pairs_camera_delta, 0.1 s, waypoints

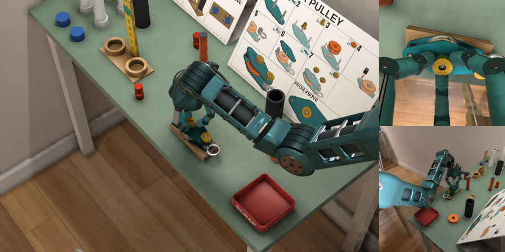R 4 -12 1576, 4 61 80, 33 74 -58, 21, tips 0 -19 151, 17 10 151, -16 9 151. Base. Camera 1316, -3 -60 -80

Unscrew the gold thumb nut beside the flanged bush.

position x=+1 y=-1 z=+0 rotation rx=-0.1 ry=-6.5 rz=-8.1 grip=-14 thumb thumb_x=+0 thumb_y=+7 thumb_z=-3 index index_x=-12 index_y=-7 index_z=-6 middle middle_x=+10 middle_y=-6 middle_z=-5 | base forward=+0 left=+0 turn_left=+0.0
